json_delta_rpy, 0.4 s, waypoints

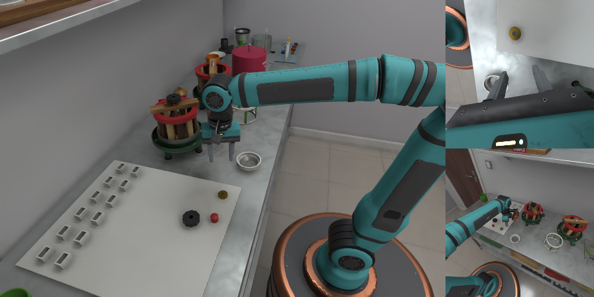R 450 -235 932, 1 0 -100, 99 -15 1, 51. Base. Camera 600 414 1499, -18 -76 -62, -97 25 -2

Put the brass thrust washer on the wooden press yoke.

{"arm": {"position": {"x": 13.7, "y": 67.9, "z": -52.2}, "rotation": {"roll": 0.0, "pitch": 0.7, "yaw": 0.7}}, "base": {"forward": 0.1, "left": -0.2, "turn_left": 0.0}}
